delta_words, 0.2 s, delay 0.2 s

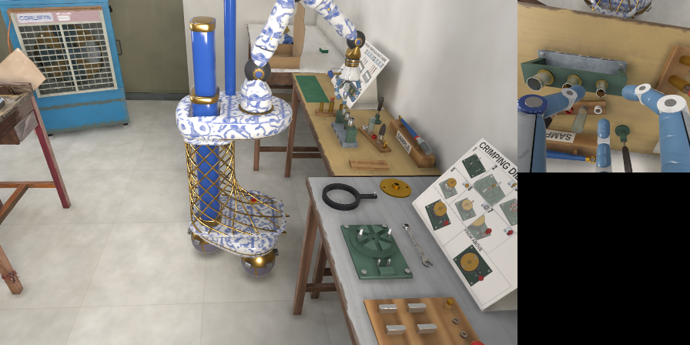R 414 614 1485, 1 100 -3, 32 3 95, 53, tips 0 -35 146, 30 17 146, -29 17 146. Base. Camera 1572, 2 57 82, 100 -4 0

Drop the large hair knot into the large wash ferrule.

R left 11 down 8 away 102 tipaway 1 ccw 13 open 1t500500500i500500500m500500500 B500500500
